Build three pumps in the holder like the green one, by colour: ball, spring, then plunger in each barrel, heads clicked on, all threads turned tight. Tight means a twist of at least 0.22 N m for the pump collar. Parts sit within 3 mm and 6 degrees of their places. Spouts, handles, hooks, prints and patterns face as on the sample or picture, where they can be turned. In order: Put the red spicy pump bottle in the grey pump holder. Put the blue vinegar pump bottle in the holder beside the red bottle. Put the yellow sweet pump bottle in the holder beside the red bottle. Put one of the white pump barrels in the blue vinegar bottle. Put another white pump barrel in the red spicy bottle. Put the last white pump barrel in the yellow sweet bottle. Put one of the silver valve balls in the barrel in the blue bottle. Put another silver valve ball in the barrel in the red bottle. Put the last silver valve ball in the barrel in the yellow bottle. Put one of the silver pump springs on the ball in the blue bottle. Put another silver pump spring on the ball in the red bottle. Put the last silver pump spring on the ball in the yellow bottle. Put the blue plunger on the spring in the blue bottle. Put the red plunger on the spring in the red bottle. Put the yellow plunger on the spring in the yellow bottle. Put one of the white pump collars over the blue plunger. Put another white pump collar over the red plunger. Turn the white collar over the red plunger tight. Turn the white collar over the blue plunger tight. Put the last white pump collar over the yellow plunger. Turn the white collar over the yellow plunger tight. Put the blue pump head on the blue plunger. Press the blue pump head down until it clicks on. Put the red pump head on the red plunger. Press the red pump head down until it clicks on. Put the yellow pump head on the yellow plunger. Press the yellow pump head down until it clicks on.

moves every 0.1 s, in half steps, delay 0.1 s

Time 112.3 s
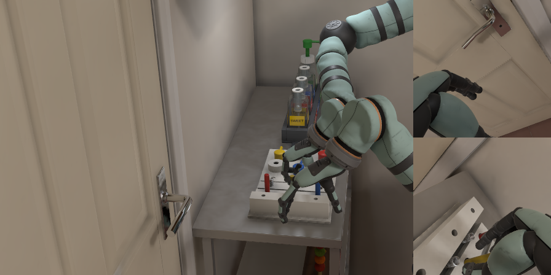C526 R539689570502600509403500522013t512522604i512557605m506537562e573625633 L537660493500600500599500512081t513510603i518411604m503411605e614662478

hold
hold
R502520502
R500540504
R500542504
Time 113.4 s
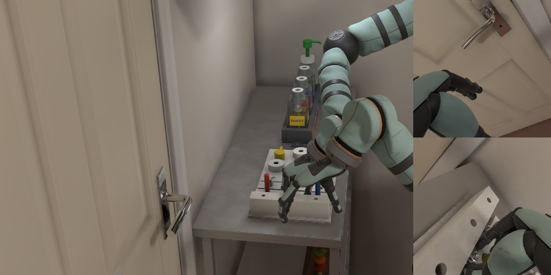C526 R539699570502600509403500522012t512522604i513556605m506537562e575631631 L537660493500600500599500512081t513510603i518411604m503411605e614662478

Rt501504500
Rt500504500i500495500
Rt500503500i500495500
Rt500503500i500495500
Rt500500501i500497500
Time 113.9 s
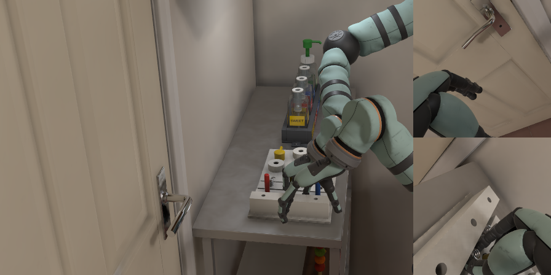C526 R539699570502600509403500522004t513527604i513550606m506537562e575631631 L537660493500600500599500512081t513510603i518411604m503411605e614662478

Rt500503499i500496498m500500499
Ri501497498m500500498
Rt501507498i501495499m500500497
hold
Rm500500498
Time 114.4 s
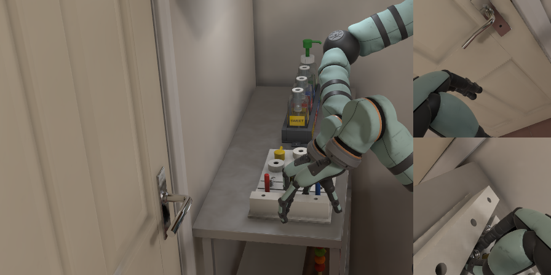C526 R539699570502600509403500522003t513527604i513549606m506537560e575631631 L537660493500600500599500512081t513510603i518411604m503411605e614662478

Rt500505499m500500498
R502492502
R502472502
R502448502
R502426506e487454515
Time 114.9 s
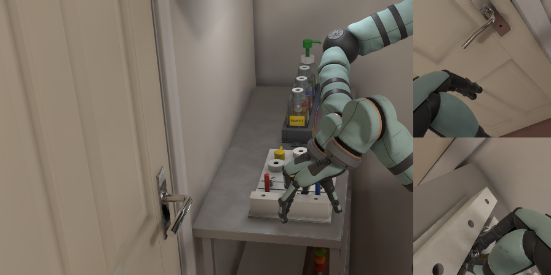C526 R539693570502600509403500522003t513527605i514549606m506537557e574628632 L537660493500600500599500512081t513510603i518411604m503411605e614662478

R503408514e485442521
R506400528e488438535
R510400543
R511406559
R512418575
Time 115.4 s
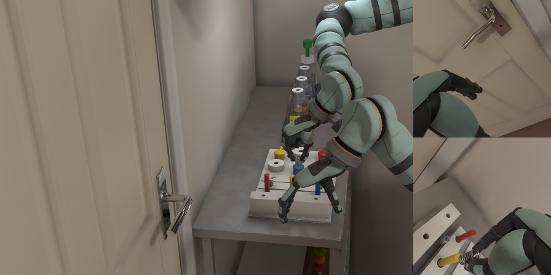C526 R540670577501600508402500522003t513527605i514549606m506537557e571611644 L537660493500600500599500512081t513510603i518411604m503411605e614662478

R513432587
R517444597
R516454603
R518462605
R518472607
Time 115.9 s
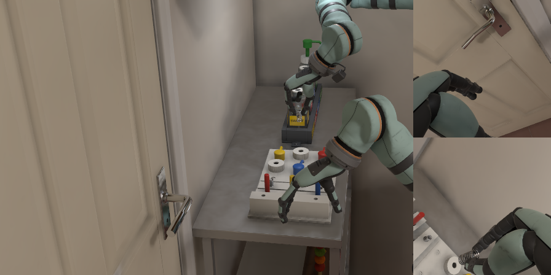C526 R545653605501600508402500522003t513527605i514549606m506537557e581599670 L537660493500600500599500512081t513510603i518411604m503411605e614662478

R518478609
R518484611t502505499
R518490609
R518494609
R518496609
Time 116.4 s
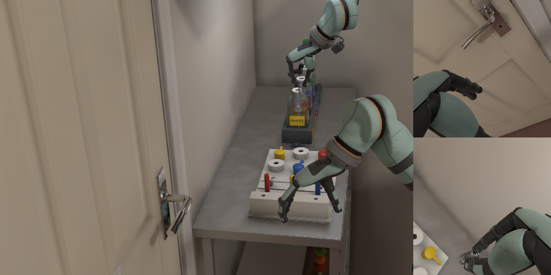C526 R549650633502600508403500522003t514527605i514549606m506537557e605594693 L537660494500600499599500512081t513510603i518411604m503411605e614662478

R518498607
R518502607
R518506607
R518506607
R518508605
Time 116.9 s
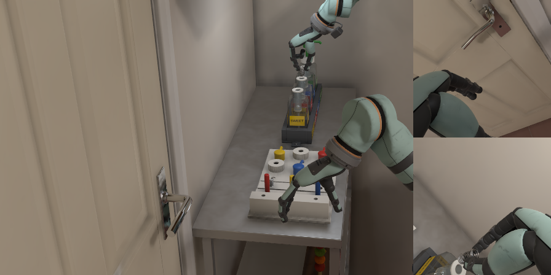C526 R554652666502600509403500522003t514527605i514549606m506537557e632584701 L537660494500600499599500512081t513510603i518411604m503411605e614662478

R518512605
R518514605
R518514605
R518516603
R516518599
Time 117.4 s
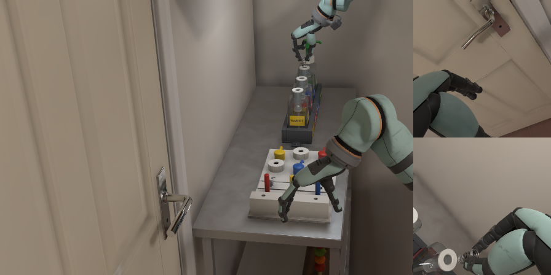C526 R558656693502600508403500522003t514527605i514549606m506537557e644577700 L537660494500600499599500512081t513510603i518411604m503411605e614662478

R513518581
R511512557
R506504528t499505499
hold
hold
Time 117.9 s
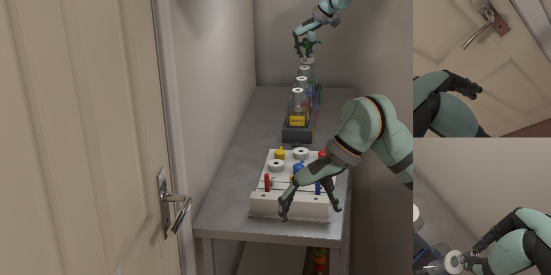C526 R561660710502600508403500522003t513527605i514549606m506537557e645577700 L537660494500600499599500512081t513510603i518411604m503411605e614662478

hold
hold
hold
hold
R502496494
hold
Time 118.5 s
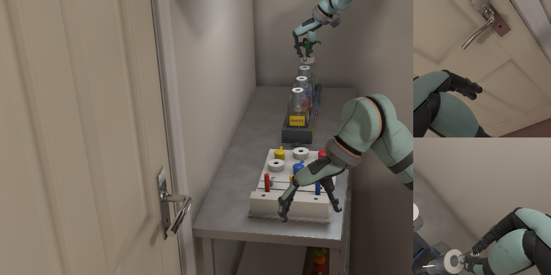C526 R561660709502600509403500522003t513527605i514549606m506537557e645577700 L537660494500600499599500512081t513510603i518411604m503411605e614662478

hold
hold
R500512498
R500528498
R500528500
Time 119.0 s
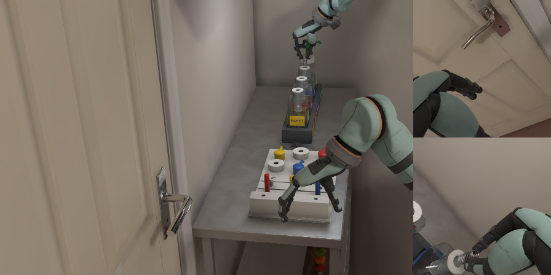C526 R560664709502600509403500523003t513527605i514549606m506537557e644579701 L537660494500600499599500512081t513510603i518411604m503411605e614662478

R502522500t501504499i500496499
R504512496t500501500i500499500
R502502496t500499500i500501500
Rt500498500i500501500
Rt500498500i500502500
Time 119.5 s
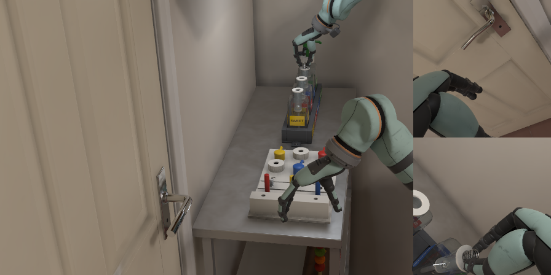C526 R560667709502600509403500523005t513526605i513550606m506537557e642580701 L537660494500600499599500512081t513510603i518411604m503411605e614662478

Rt500497500i500503500
Rt500495500i499507500m500500501
Rt500498499i499505499m500500502
hold
Rm500500502
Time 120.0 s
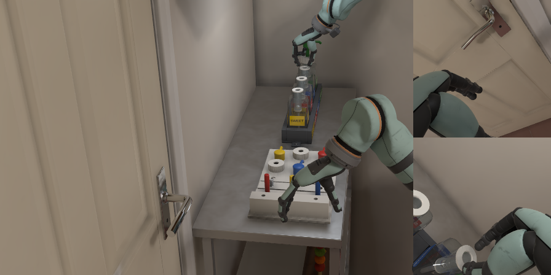C526 R560667709502600509403500522011t513523604i512556605m506537560e642580701 L537660494500600499599500512081t513510603i518411604m503411605e614662478

hold
Rm499500502
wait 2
R506480496t500499500i500501500m500500501
R511466487
R513472453
R510484420
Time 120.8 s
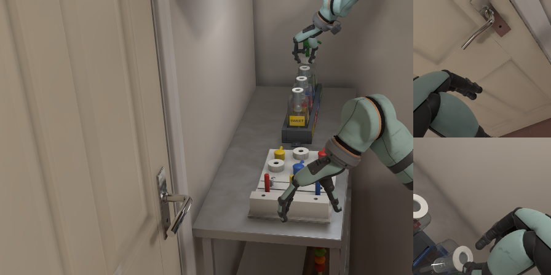C526 R561663707502600509403500523012t513522604i513557605m505537562e645577701 L537660494500600499599500512081t513510603i518411604m503411605e614662478

R503492402
R494494393
R488496389
R486496391
R484498391
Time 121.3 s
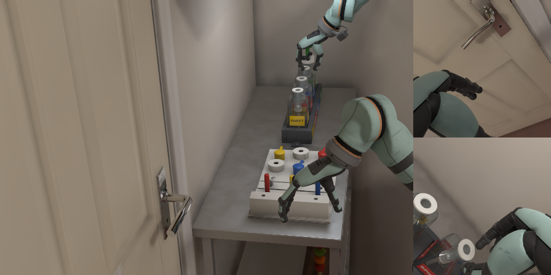C526 R559662676502600509403500523012t513522604i513557605m505537562e638583702 L537660494500600499599500512081t513510603i518411604m503411605e614662478

R482500391e426546498
R482500393
R480500393
R478502393
R478504393
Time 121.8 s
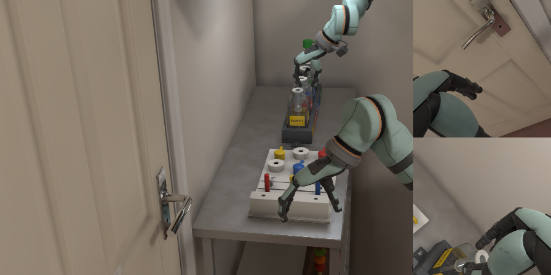C526 R554663649502600509403500523012t513522604i513557605m505537562e614597698 L537660494500600499599500512081t513510603i518411604m503411605e614662478

R478504393
R476506394
R474508396
R474510394e419528417
R474514396
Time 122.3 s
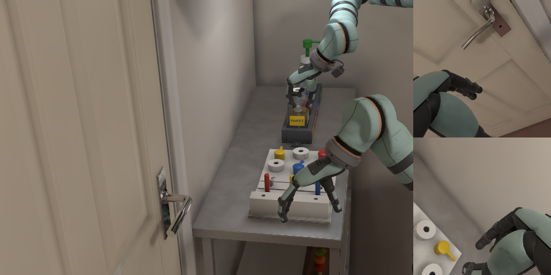C526 R546665619502600509403500523012t513522604i513557605m505537562e588608678 L537660494500600499599500512081t513510603i518411604m503411605e614662478

R474516396
R472520398
R469524402
R467530404
R465538408
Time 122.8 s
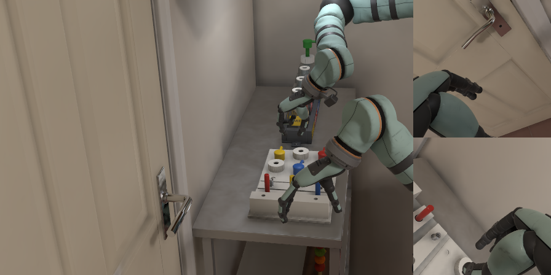C526 R538672591502600509403500523012t513522604i513557605m505537562e574616651 L537660493500600499599500512081t513510603i518411604m503411605e614662478

R462550420
R464558434
R470558460
R479548485
R490526499
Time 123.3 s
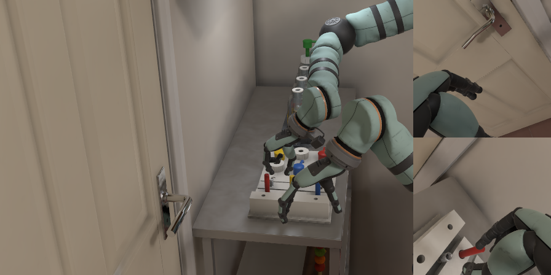C526 R527687572503600510403500523012t513522604i513557605m505537562e573626632 L537660493500600500599500512081t513510603i518411604m503411605e614662478

R498508506
hold
hold
hold
hold
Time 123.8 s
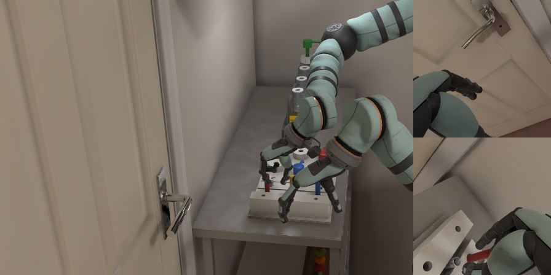C526 R527689573502600509403500522012t513522604i513557605m505537562e574627632 L537660493500600500599500512081t513510603i518411604m503411605e614662478

hold
R502498504
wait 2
R502496502
hold
R502508502
R504530502
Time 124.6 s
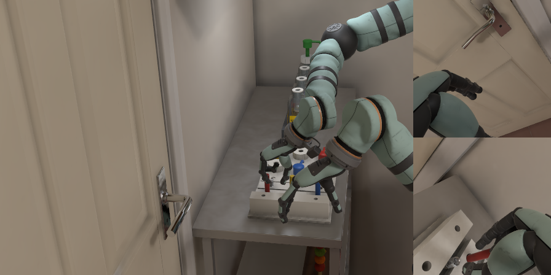C526 R527690573502600509403500523012t513522604i513557605m505537562e574627633 L537660493500600500599500512081t513510603i518411604m503411605e614662478

R504542502
R502540502
R502526502
R504510502
R502500502
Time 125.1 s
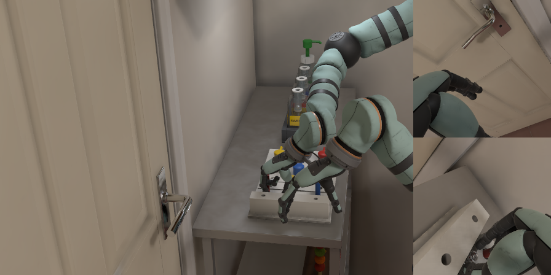C526 R527699573502600509403500522012t513522604i513557605m505537562e576632631 L537660493500600500599500512081t513510603i518411604m503411605e614662478

hold
Rt500504500i500495500
hold
Ri500495500
Rt500503500i501495500
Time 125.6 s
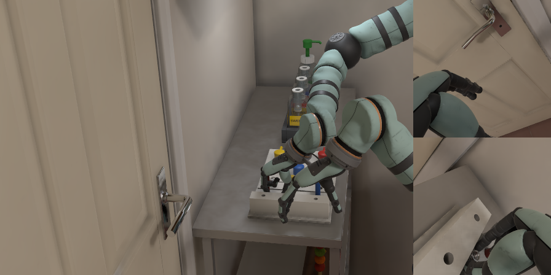C526 R527699573502600509403500522007t513525604i513552605m505537562e576632631 L537660493500600499599500512081t513510603i518411604m503411605e614662478

Rt500503500i501495500
Ri501495500
Rt500499500i500498499
Rt500503499i500496498m500500499
Rm500500497
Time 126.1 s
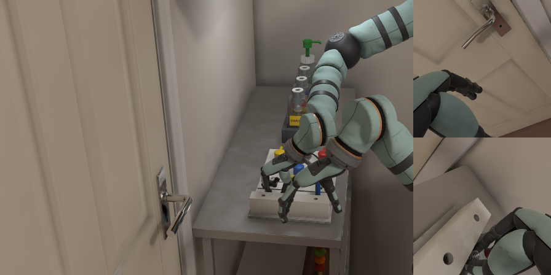C526 R527699573502600509403500522004t513526604i513548605m505537562e576632631 L537660493500600499599500512081t513510603i518411604m503411605e614662478

Rt500505499
Rm500500497
hold
hold
R502472502e492482506
R504446502e487470511
